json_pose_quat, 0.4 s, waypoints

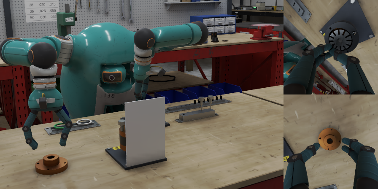R 650 -428 937, 14 -5 -99, -26 -96 1, 58, tips 0 -38 145, 12 37 146, -12 37 146. L 418 -33 959, -35 8 -93, 67 -67 -31, 0, tips 0 5 144, 12 -5 146, -12 -3 145. Base. Camera 1627 -632 1320, -86 43 -26, 45 89 -2
{"right": {"position": [0.650, -0.428, 0.937], "rotation": [0.015, 0.989, -0.132, 0.072], "gripper": 0.058, "thumb": [0.000, -0.038, 0.145], "index": [0.012, 0.037, 0.146], "middle": [-0.012, 0.037, 0.146]}, "left": {"position": [0.418, -0.033, 0.959], "rotation": [0.110, -0.901, -0.392, 0.147], "gripper": 0.000, "thumb": [0.000, 0.005, 0.144], "index": [0.012, -0.005, 0.146], "middle": [-0.012, -0.003, 0.145]}, "base": [0.000, 0.000, 0.000]}

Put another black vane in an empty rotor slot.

{"right": {"index": [0.012, 0.036, 0.147]}, "left": {"position": [0.418, -0.033, 0.961], "thumb": [0.000, -0.004, 0.140], "index": [0.012, 0.004, 0.141], "middle": [-0.012, 0.003, 0.143]}}
